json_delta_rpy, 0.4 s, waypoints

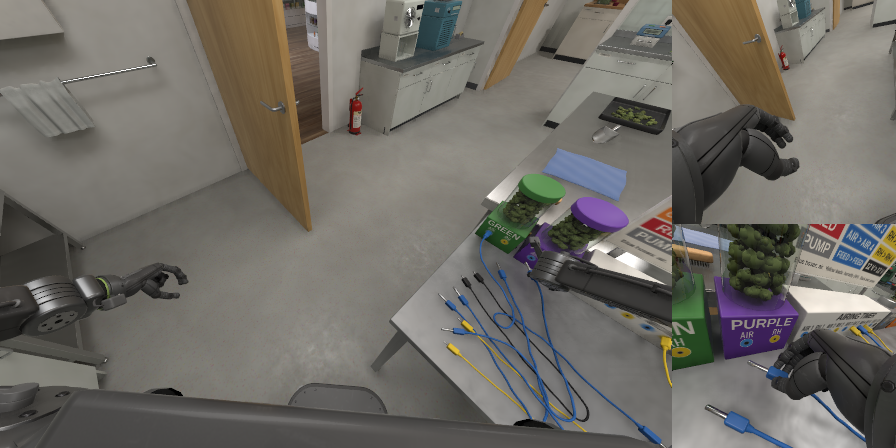R 473 -553 57, 37 -1 -93, -1 -100 0, 9, tips 12 29 104, 20 50 105, 5 51 105, -8 34 48, -18 34 43. L 332 401 140, 3 -37 -93, -100 -9 0, 21, tips 12 -22 104, 20 -56 105, 6 -56 105, -8 -34 55, -18 -33 50. Base. Head 4 50. Camera 130 5 654, 64 4 -77, 7 -100 0

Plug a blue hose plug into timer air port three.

{"right": {"position": {"x": -93.7, "y": -63.9, "z": 52.0}, "rotation": {"roll": 0.0, "pitch": -0.1, "yaw": -18.0}, "grip": 0.00, "thumb": {"thumb_x": 4.0, "thumb_y": 26.0, "thumb_z": -12.0}, "index": {"index_x": -2.0, "index_y": -14.0, "index_z": -6.0}, "middle": {"middle_x": 0.1, "middle_y": -13.0, "middle_z": -6.0}, "ring": {"ring_x": -0.1, "ring_y": 0.3, "ring_z": -0.3}, "little": {"little_x": 0.3, "little_y": 0.3, "little_z": -0.4}}, "left": {"position": {"x": -0.8, "y": 0.2, "z": 0.3}, "thumb": {"thumb_x": -0.4, "thumb_y": -0.4, "thumb_z": 0.0}, "index": {"index_x": 0.5, "index_y": 0.6, "index_z": 0.0}, "ring": {"ring_x": -0.1, "ring_y": -0.8, "ring_z": -0.7}, "little": {"little_x": 0.0, "little_y": -0.1, "little_z": -0.5}}}
